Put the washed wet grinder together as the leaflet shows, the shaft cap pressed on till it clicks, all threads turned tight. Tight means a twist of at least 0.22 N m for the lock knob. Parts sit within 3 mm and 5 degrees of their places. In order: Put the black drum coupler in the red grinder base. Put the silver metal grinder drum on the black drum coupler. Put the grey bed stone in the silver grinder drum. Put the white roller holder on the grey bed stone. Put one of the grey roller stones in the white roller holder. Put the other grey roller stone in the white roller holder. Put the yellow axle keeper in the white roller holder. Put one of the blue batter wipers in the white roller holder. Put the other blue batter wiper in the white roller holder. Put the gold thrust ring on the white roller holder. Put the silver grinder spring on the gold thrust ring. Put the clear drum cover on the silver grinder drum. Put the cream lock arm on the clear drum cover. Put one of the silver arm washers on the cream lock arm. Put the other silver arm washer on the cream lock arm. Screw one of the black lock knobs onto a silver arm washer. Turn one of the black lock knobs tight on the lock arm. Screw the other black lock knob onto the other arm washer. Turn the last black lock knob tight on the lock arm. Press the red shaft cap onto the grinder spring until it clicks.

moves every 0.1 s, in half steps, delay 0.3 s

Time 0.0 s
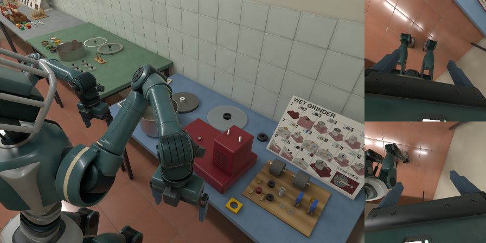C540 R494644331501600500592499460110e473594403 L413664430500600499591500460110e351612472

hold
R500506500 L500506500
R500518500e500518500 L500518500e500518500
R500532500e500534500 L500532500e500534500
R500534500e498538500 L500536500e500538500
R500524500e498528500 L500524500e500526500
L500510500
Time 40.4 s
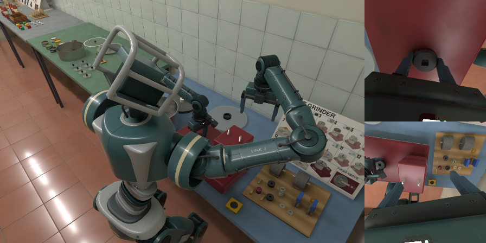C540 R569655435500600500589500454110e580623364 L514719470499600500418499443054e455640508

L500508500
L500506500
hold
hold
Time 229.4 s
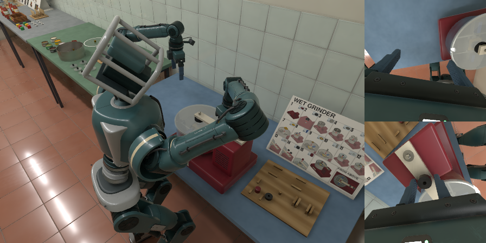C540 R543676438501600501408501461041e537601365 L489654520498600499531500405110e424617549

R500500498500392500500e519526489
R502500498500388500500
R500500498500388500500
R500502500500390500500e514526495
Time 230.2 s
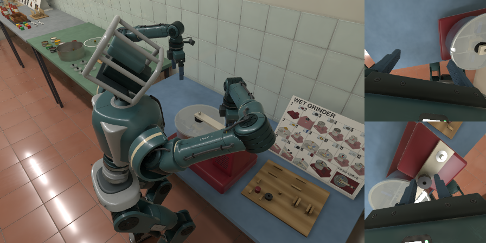C540 R543676438500600501508501400041e543609363 L489654520498600499531500405110e424617549

R500500500500390500500e508518501
R500500500500388498500
R500498500500388498500
R502500500500390500500e510518503
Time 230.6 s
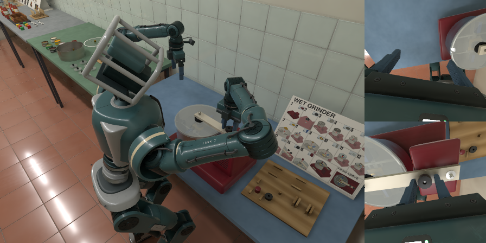C540 R544676438499600501579501438041e545615362 L489654520498600499531500405110e424617549

R502502500498390500500
R500502502500388500500
R500500502500388500500e506516502
R500500500500390498500
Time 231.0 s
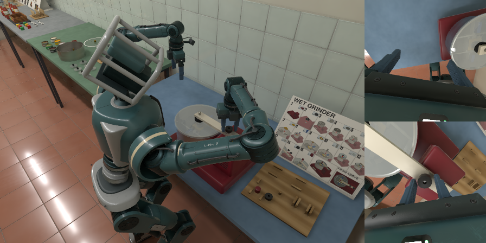C540 R544676438500600500599500516041e547619362 L489654520498600499531500405110e424617549

R498500500500390498500
R500500500500388500500e506514500
R500500500500388500500
R498500500500388500500
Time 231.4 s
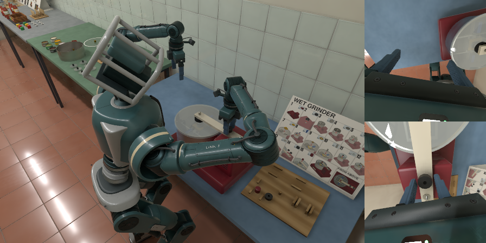C540 R544676438501600500556500583041e549622363 L489654521498600499531500405110e424617549

R498500502500388500500e504514502
R500500502500390498500
R500500500500390498500
R500500500500388500500e504512500
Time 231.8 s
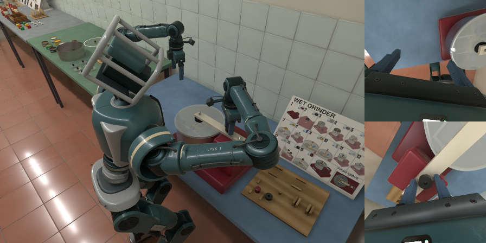C540 R543676438500600500477500597041e550626363 L489654520498600499531500405110e424617549

R500500500500388500500
R500500500500396500500
R500502500500434500500
R500500500500476500500
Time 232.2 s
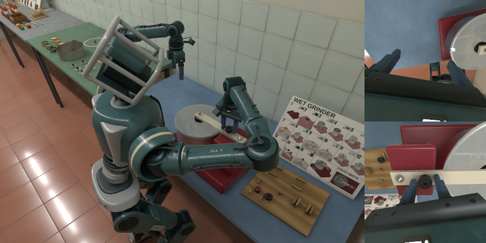C540 R543676438501600501413500549041e551629363 L489654520498600499531500405110e424617549

hold
R500500500500500500460
R500500500
hold
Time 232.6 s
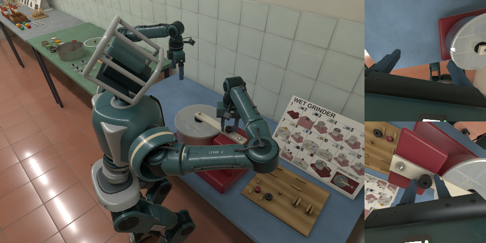C540 R543676438501600501401501512041e552632364 L489654520498600499531500405110e424617549

hold
R498500500500508500500
R498500500500546500500e496486498
R498500500500588500500
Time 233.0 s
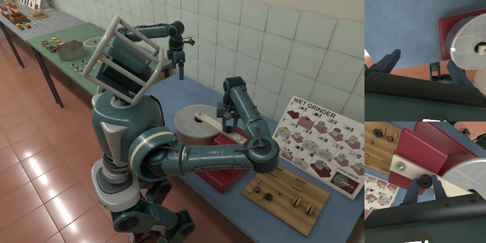C540 R543676438501600501401501512031e552632364 L489654520498600499531500405110e424617549

R500500500500608500500
R500500500500612500500e496486500
R500500500500612500500
R500500500500610502500e494480500
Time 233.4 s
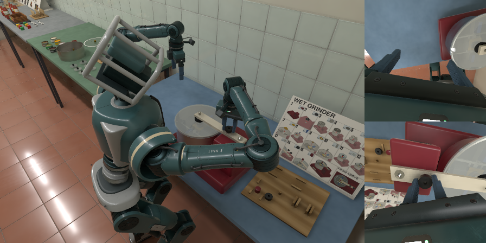C540 R544676438501600501415501552030e551630363 L489654521498600499531500405110e424617549

R500500500500612502500
R500500500500612500500
R500500500500612500500e494484496
R500500500500612500500
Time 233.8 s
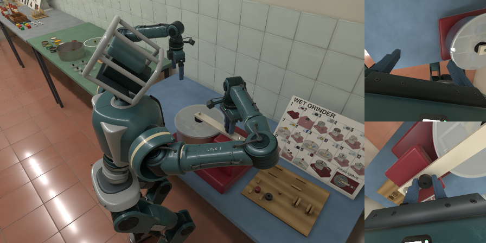C540 R544676438501600500480500598030e550626363 L489654520498600499531500405110e424617549

R500500500500612500500
R500500500500612500500e492480497
R500500500500610500500
R500500498500610500500
